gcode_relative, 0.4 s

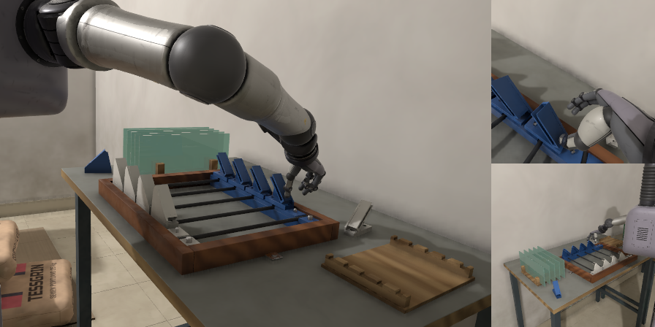R 434 -386 868, 16 40 -90, 92 -38 -1, 40, tips 3 12 103, 20 64 105, 5 64 105, -8 34 55. Base. Camera -372 -753 1113, 83 51 -22, 54 -84 7

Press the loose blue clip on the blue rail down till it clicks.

G91 G1 X-1.8 Y-5.5 Z19.4 A0.0 B0.0 C0.0 S34.8
M100 (thumb) 7.3 2.1 -0.1
